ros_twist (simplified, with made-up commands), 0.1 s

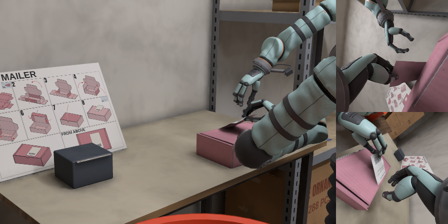R 559 -33 148, 18 5 -98, 12 99 8, 26, tips 13 20 105, 18 59 106, 3 59 105. L 482 51 127, 82 37 -43, -52 15 -84, 0, tips 13 -36 104, 18 -46 105, 3 -44 105. Base. Camera -322 1104 471, 72 -65 -25, -67 -74 1

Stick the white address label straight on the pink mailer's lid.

right_twist: {linear: {x: -0.013, y: 0.111, z: -0.029}, angular: {x: -0.08, y: 0.01, z: 0.09}}
right_gripper: {position: 0.026}
right_thumb: {thumb_x: 0.000, thumb_y: 0.000, thumb_z: 0.000}
right_index: {index_x: 0.000, index_y: 0.000, index_z: 0.000}
right_middle: {middle_x: 0.000, middle_y: 0.000, middle_z: 0.000}
left_twist: {linear: {x: -0.011, y: 0.008, z: -0.024}, angular: {x: 0.00, y: 0.00, z: 0.00}}
left_gripper: {position: 0.000}
left_thumb: {thumb_x: 0.000, thumb_y: 0.000, thumb_z: 0.000}
left_index: {index_x: 0.000, index_y: 0.000, index_z: 0.000}
left_middle: {middle_x: 0.000, middle_y: 0.000, middle_z: 0.000}
cmd_vel: {linear: {x: 0.000, y: 0.000}, angular: {z: 0.00}}
